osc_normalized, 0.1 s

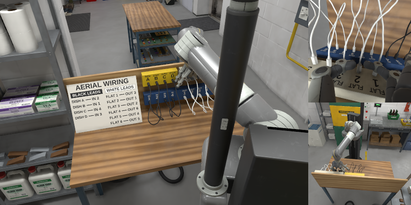R 727 241 228, 12 -9 -99, -45 88 -13, 19, tips 0 -22 157, 30 124 157, 0 21 160, -30 115 165. Base. Camera -485 219 944, 78 18 -59, 20 -98 -4

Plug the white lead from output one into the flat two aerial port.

[-0.042, -0.014, 0.048, -0.004, -0.001, -0.008, 0.76, 0.000, 0.000, 0.000, 0.000, 0.000, 0.000, 0.000, -0.007, -0.001, 0.000, 0.000, 0.000, 0.000, 0.000, 0.000]
